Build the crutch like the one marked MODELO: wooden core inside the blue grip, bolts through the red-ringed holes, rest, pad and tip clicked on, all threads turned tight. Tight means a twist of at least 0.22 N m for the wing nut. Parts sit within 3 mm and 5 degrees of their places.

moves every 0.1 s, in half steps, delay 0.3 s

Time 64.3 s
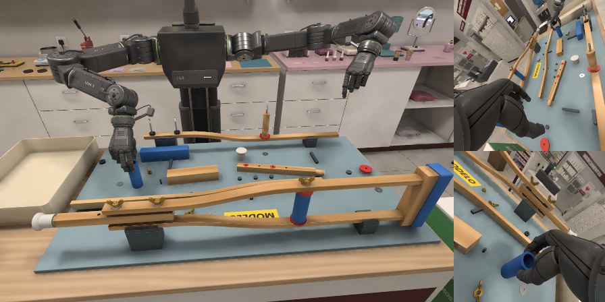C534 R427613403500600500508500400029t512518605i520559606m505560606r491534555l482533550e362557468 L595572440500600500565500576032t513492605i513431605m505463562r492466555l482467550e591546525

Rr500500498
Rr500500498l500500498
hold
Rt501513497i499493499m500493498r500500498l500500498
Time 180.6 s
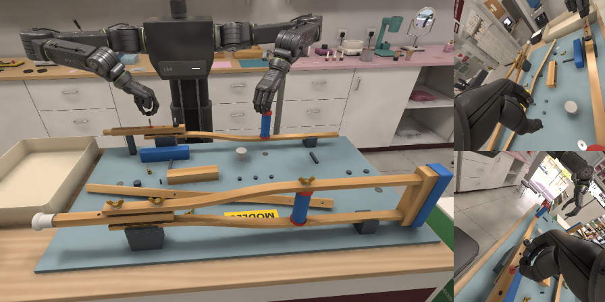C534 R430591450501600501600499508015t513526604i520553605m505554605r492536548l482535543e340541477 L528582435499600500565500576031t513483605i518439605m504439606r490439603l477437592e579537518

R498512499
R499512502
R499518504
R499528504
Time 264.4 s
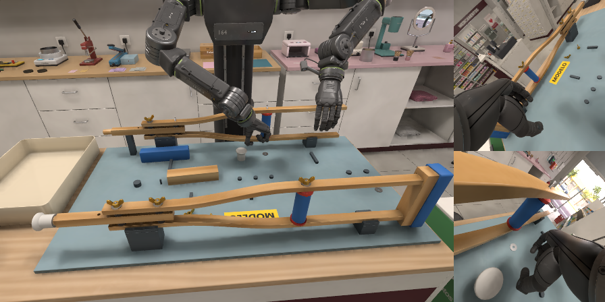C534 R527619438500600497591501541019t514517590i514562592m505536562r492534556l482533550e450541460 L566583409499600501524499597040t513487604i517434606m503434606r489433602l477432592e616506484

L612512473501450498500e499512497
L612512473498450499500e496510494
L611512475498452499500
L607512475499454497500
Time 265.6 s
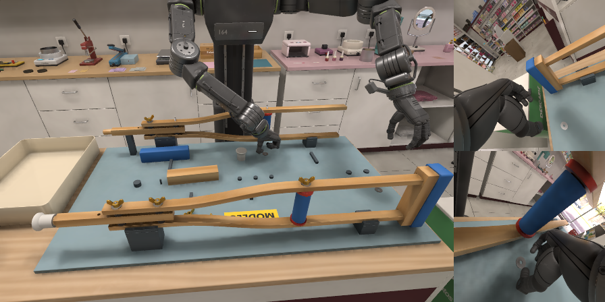C534 R536630445500600500582500557019t514517590i514562592m505536562r492534556l482533550e464550465 L617590395499600500451499587040t513487604i517434606m503434606r489433602l477432592e617514485

hold
hold
hold
R495498502 L493496502
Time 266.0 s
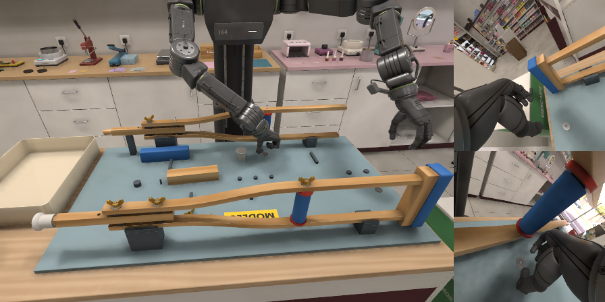C534 R535630445500600500582500557019t514517590i514562592m505536562r492534556l482533550e464550465 L618590395500600500451499587040t513487604i517434606m503434606r489433602l477432592e616514485

L492494504
hold
R496498501 L495496502
hold
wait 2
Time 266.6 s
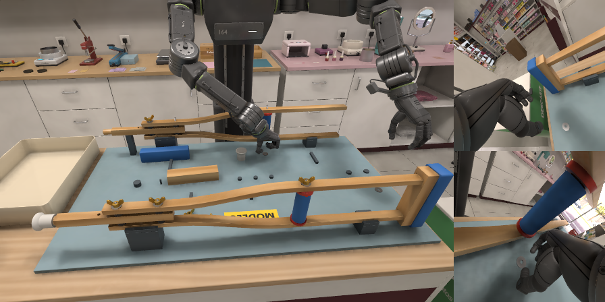C534 R535630445500600500582500557019t514517590i514562592m505536562r492534556l482533550e463550465 L617589395500600500451500587040t513487604i517434606m503434606r489433602l477432592e616514485

R498508506
R497518508498500499500
R497524508
R498524506
hold
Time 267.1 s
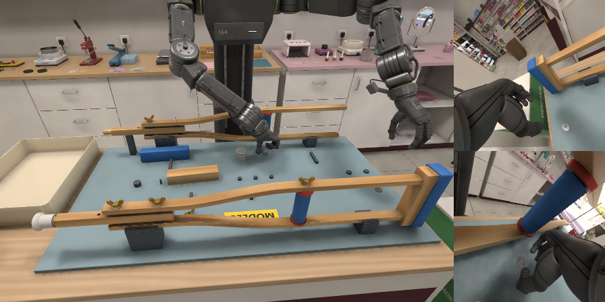C534 R535631445500600500582500557019t514517590i514562592m505536562r492534556l482533550e463550465 L617589395500600500451499587040t513487604i517434606m503434606r489433602l477432592e616514485

hold
hold
R497500503t500503500i500498500
Rt500505500i500495500
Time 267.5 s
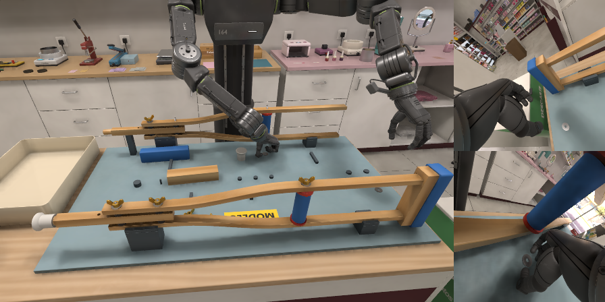C534 R535635446500600500582500557019t514517590i514561591m505536562r492534556l482533550e465553466 L617589395500600500451499587040t513487604i517434606m503434606r489433602l477432592e616514485

hold
Ri500495500
Ri500496500
Rt500501500i500496500
Rt501502500i501496500
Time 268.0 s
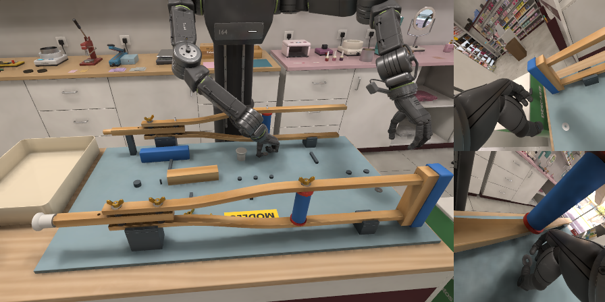C534 R535635446500600500582500557013t514522590i514558591m505536562r492534556l482533550e465553467 L617589395500600500451499587040t513487604i517434606m503434606r489433602l477432592e616514485

Rt501503500i501496500
Rt500504500i500496501
Rt500499500i499500500
Rt500502499i500498499r500500499l500500499
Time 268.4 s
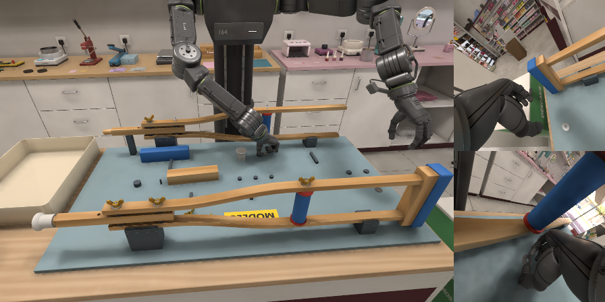C534 R535635446500600500582500557009t514523590i515553591m506536562r492534556l482533550e465553467 L617589395500600500451499587040t513487604i517434606m503434606r489433602l477432592e616514485

Rt501503498i501497498m500500497r500500497l500500498
Rt501504499i501496499
Rl501500498
Rm500500497r500500498l501501498
Rt500504498i500495498r500500498
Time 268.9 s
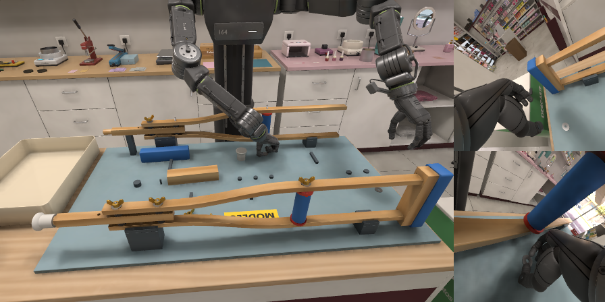C534 R535635446500600500582500557008t514524590i515553591m506536561r492534555l482533549e465553467 L617589395500600500451499587040t513487604i517434606m503434606r489433602l477432592e616514485

Rt500505498m500500497r500500498l500500498
hold
Rm500501498r500500498l500500498
R497488501
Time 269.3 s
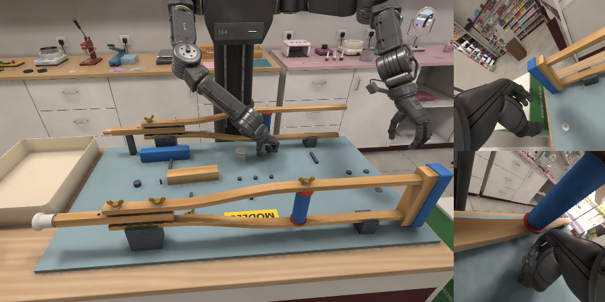C534 R535635446500600500582500557008t515524591i515552591m506536557r492534552l482534546e465553466 L617589395500600500451500587040t513487604i517434606m503434606r489433602l477432592e616514485

R497468501
R497436501e474458473
R499408504m500500499r500501499l500501499e464438464
R497384503
R497372503
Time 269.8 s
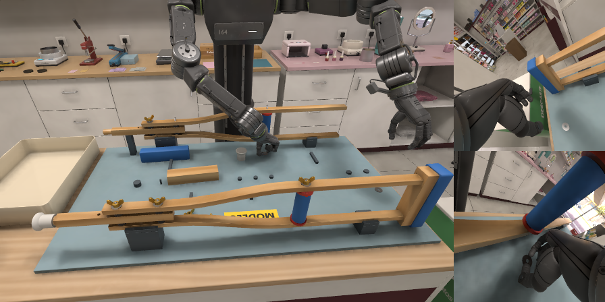C534 R535633446500600500583500557008t515524591i515552591m506537555r492534550l482534544e464552466 L617589395500600500451499587040t513487604i517434606m503434606r489433602l477432592e616514485

R497364503
R499362504r500501499e473420475
R499360504e478418479
R499362502e480418484
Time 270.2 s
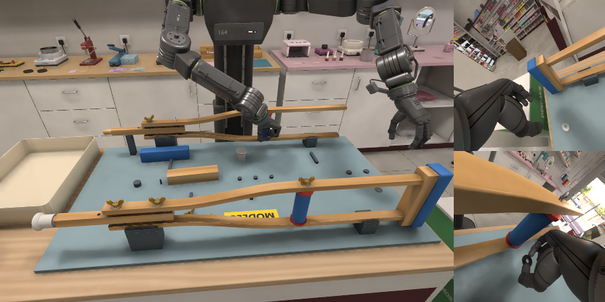C534 R535616446500600499583500556008t515524591i515552591m506537554r492534549l482535544e457540460 L617589395500600500451499587040t513487604i517434606m503434606r489433602l477432592e616514485

R497366501e485428488
R497374501e486432493
R497392503
R497414503
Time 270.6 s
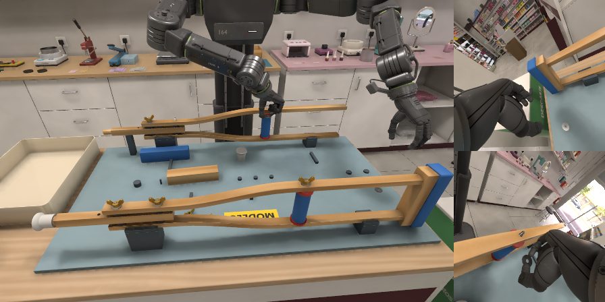C534 R535593446500600499583500556008t515524591i515552591m506537554r492535548l482535543e451526456 L617589395500600500451499587040t513487604i517434606m503434606r489433602l477432592e616514485

R497444503
R497470501
hold
hold
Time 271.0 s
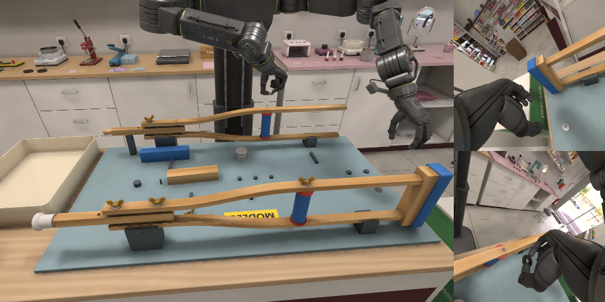C534 R535574446500600499583500556008t515524591i515552591m506537554r492535548l482535543e448516455 L617589395500600500451499587040t513487604i517434606m503434606r489433602l477432592e616514485

R499498504
hold
R499500504
R497508503e504508499 L497506503e495508496
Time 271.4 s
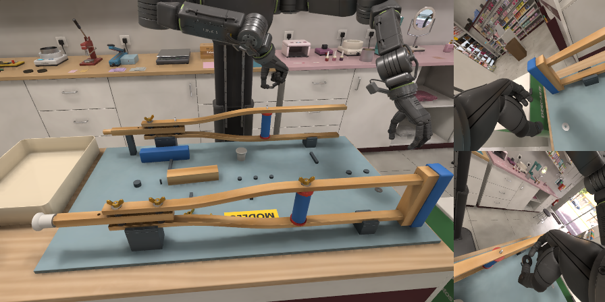C534 R535570446500600500582500557008t515524591i515552591m506537554r492535548l482535543e448514455 L617589395500600500451499587040t513487604i517434606m503434606r489433602l477432592e616514485

R497524503e504524499 L497522503e496524494
R497542503e504544499 L497542503e495544496
R497558501e504560499 L497558503e495558496
R497566501e504566499 L497566503e494564494
R497568501e504566499 L497566503e494566494
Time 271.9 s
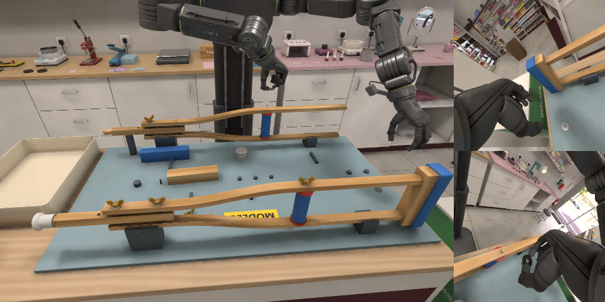C534 R535572446500600500582500557008t515524591i515552591m506537554r492535548l482535543e448515455 L617592395500600500451500587040t513487604i517434606m503434606r489433602l477432592e616515485

R497562503e504564499 L499560504e497562497
R497550503e503556499 L499548504e499558497
R497532503e502544501 L499532504e500544500
hold
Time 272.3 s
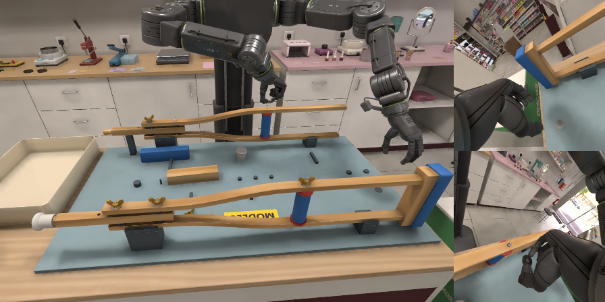C534 R535584446500600500582500557008t515524591i515552591m506537554r492535548l482535543e448525455 L617603395500600500451499587040t513487604i517434606m503434606r489433602l477432592e616525484

hold
hold
hold
hold
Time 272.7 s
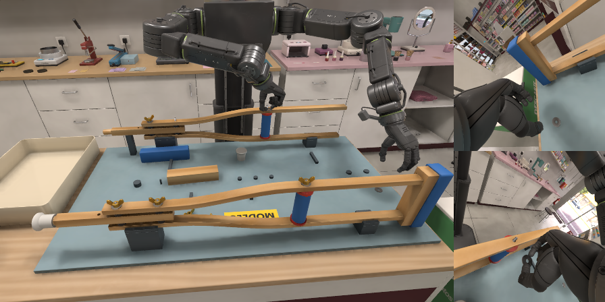C534 R535589446500600500582500557008t515524591i515552591m506537554r492535548l482535543e448533455 L617608395500600500451499587040t513487604i517434606m503434606r489433602l477432592e616533485

R475502504 L491490512500508500500
R447504506 L485482522500516500500
R412506508 L476468538498528499500
R385508511e400502523 L469458550498536499500
R366508511e390500532 L464452559500542500500
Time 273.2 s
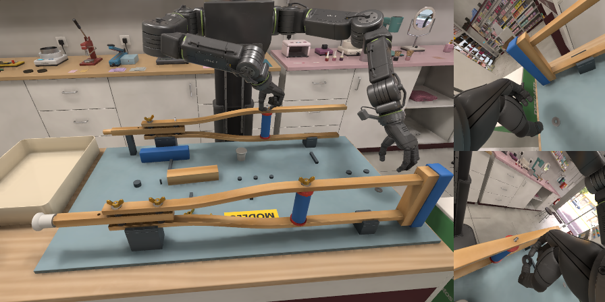C534 R533589446500600500582500557008t515524591i515552591m506537554r492535548l482535543e448533455 L617608396500600500453499588040t513487604i517434606m503434606r489433602l477432592e617533485

R357508512e384500543 L463450561500546500500
R354510511e385500552 L462450563502548501500
R354512511 L464450564501548503500
R354510511 L464448564501548503500
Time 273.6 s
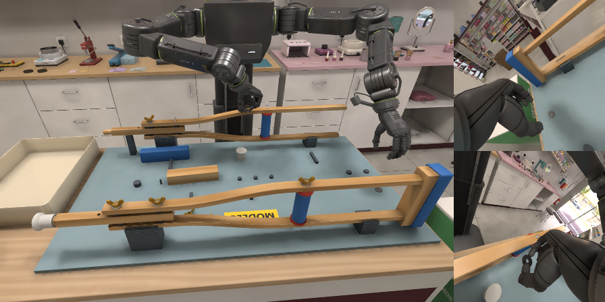C534 R514591447501600499583500556008t515524591i515552591m506537554r492535548l482535543e432533459 L612601404500600500472500596040t513487604i517434606m503434606r489433602l477432592e623529493

R354510511 L464448564499548502500
R353510512501500503500e411504576 L462448563500550500500e523488553
R354510511e421500578 L462448563500550500500e519492547
R360510511e434496576 L462448563502550501500e516490549
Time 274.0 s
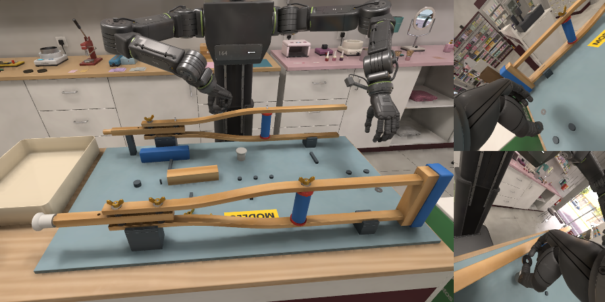C534 R490593449501600499583500556008t515524591i515552591m506537554r492535548l482535543e412534469 L606593414500600500499500600040t513487604i517434606m503434606r489433602l477432592e630526504

R369510508 L464450564502548501500
R393506508 L464450564502548501500
R419504507 L465450562502548501500
R452502504 L466452558502546501500
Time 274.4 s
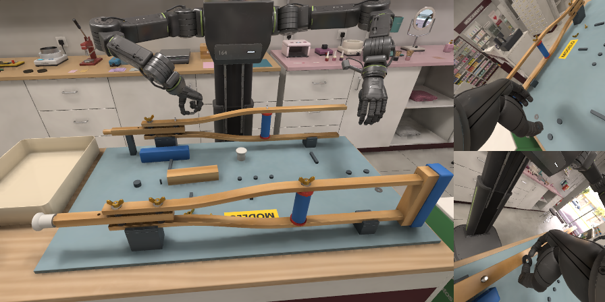C534 R466595451500600500583500556008t515524591i515552591m506537554r492535548l482535543e397534483 L600584424500600500528500596040t513487604i517434606m503434606r489433602l477432592e634524514

R478502503 L469456555502542501500
L475464544502536501500
L481472534499528502500
L490484522
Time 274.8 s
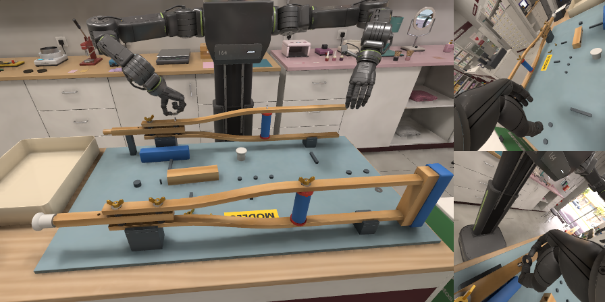C534 R453595452500600500583500556008t515524591i515552591m506537554r492535548l482535543e391534492 L594576434500600500553500585040t513487604i517434606m503434606r489433602l477432592e636525521

hold
L498496506502502501500
hold
hold
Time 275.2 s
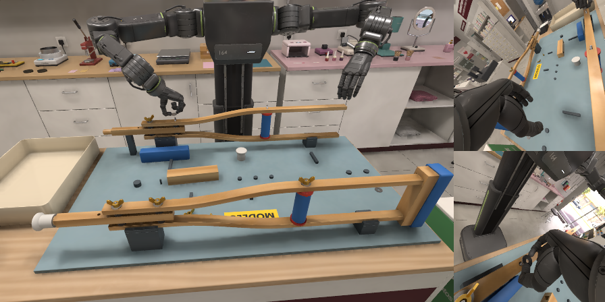C534 R453596452500600500583500556008t515524591i515552591m506537554r492535548l482535543e391534492 L592572439500600500565501576040t513487604i517434606m503434606r489433602l477432592e637526524

hold
hold
hold
R501498503 L501500503
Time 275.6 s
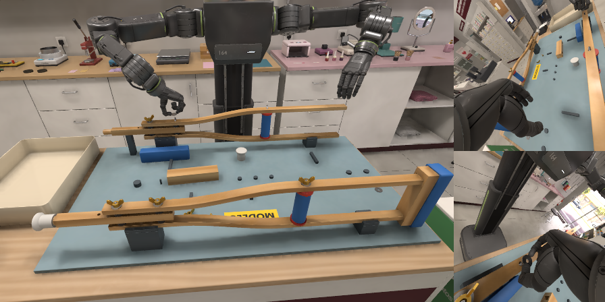C534 R453596451500600500583500556008t515524591i515552591m506537554r492535548l482535543e391534492 L591572440499600501565500576040t513487604i517434606m503434606r489433602l477432592e637525524

L501502503
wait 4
R501508503501500503500
R501514503502500505500
R503518503
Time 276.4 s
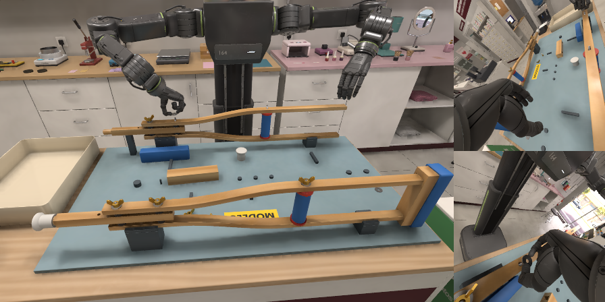C534 R453595452500600500583500556008t515524591i515552591m506537554r492535548l482535543e391534492 L592572440499600501565500576040t513487604i517434606m503434606r489433602l477432592e637526524

R501514503
R501512503502500501500
R499510502
R499510502
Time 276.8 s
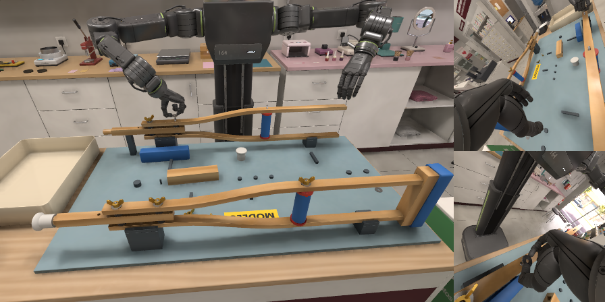C534 R453597452498600501583501556008t515524591i515552591m506537554r492535548l482535543e392535491 L592572440499600501565500576040t513487604i517434606m503434606r489433602l477432592e637526524

R499512502
R499512502
R499512504
R499508504
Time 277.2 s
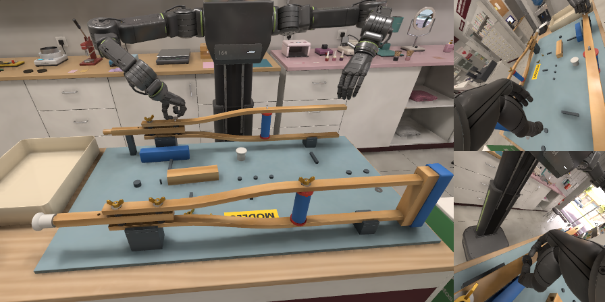C534 R453599452497600502583501556008t515524591i515552591m506537554r492535548l482535543e392536490 L592572440499600501565500576040t513487604i517434606m503434606r489433602l477432592e637526524

hold
hold
hold
Rt500502499i501497499
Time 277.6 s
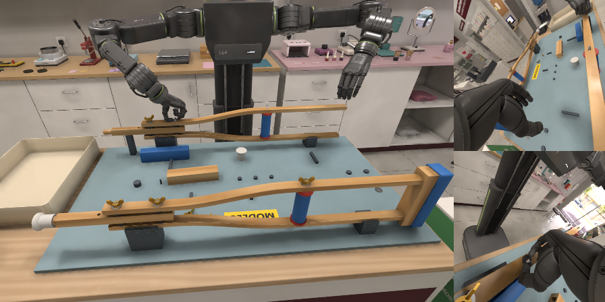C534 R453602452497600502583501556008t515524591i515552591m506537554r492535548l482535543e392536490 L592572440499600501565500576040t513487604i517434606m503434606r489433602l477432592e637526524

Rt501500500i500499500
Rt500499500i500501500
Rt500498500i500502500
R499500502t499497500i499503500
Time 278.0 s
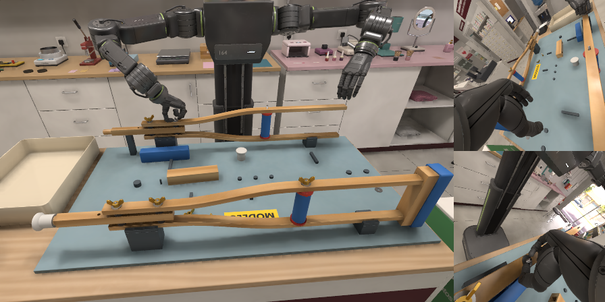C534 R453602452497600502583501556008t514524591i515552591m506537554r492535548l482535543e392536490 L592572440499600501565500576040t513487604i517434606m503434606r489433602l477432592e637526524

Rt499496500i499504500
Rt499495500i499508500m500499503r500499502l500500501
Ri499508500m500500505r500498503l500500503
Ri499507500m500500505r500499505l500499503
